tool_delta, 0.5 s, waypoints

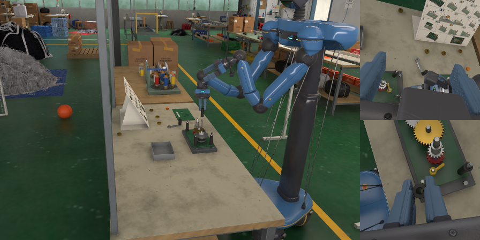R 163 647 1825, 2 84 -55, -100 1 -3, 18. L 165 413 1767, -82 54 17, 4 -25 97, 94. Base. Camera 1621, 1 37 93, 100 -3 0

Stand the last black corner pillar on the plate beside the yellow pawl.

R512499515500500500482 L500500500 B500500500
